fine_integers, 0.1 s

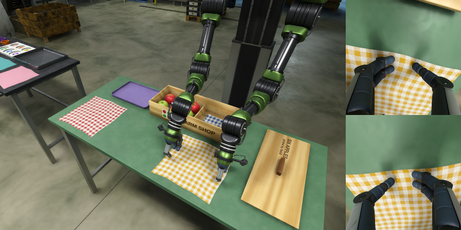R 723 -91 17, -1 0 -100, -100 3 1, 37, tips 0 -27 145, 12 26 147, -12 26 147. L 722 151 17, -1 0 -100, 99 12 -1, 37, tips 0 27 145, 12 -26 147, -12 -26 147. Base. Camera 1264 244 772, -65 -41 -64, -53 85 0
72319,-9145,1698,21766,-22522,-74,3651,0,-2739,14505,1152,2618,14651,-1151,2625,14666,72167,15057,1729,-20789,-23451,174,3678,0,2749,14513,1151,-2631,14688,-1152,-2647,14678,0,0,0

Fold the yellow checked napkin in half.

72209,-9140,1297,21726,-22481,-150,1063,0,-1025,13949,1152,1255,14244,-1151,1212,14259,72106,15021,1348,-20771,-23402,272,1189,0,1136,13957,1152,-1211,14282,-1151,-1330,14271,-1,2,2
